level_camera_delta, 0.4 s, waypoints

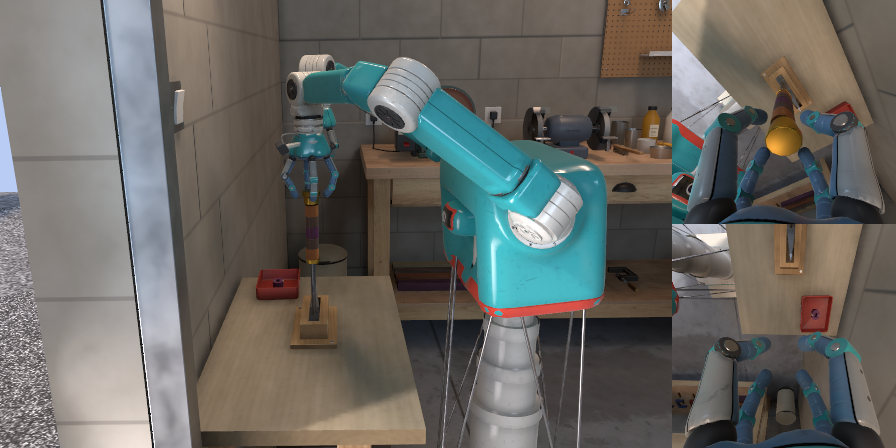R -43 244 1454, 1 100 0, -72 0 70, 44, tips 0 -28 123, 29 0 123, 0 29 123, -28 0 123. L -57 276 1223, 1 100 0, -98 1 -17, 51, tips 0 32 123, 33 0 123, 0 -33 123, -33 0 123. Base. Camera 604, 0 27 96, 100 2 0

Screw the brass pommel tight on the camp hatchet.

R500500500500500500501t500500500i500500500m500500500r500500500 L500500500499390500498t500497500i497500500m500502500r504500500
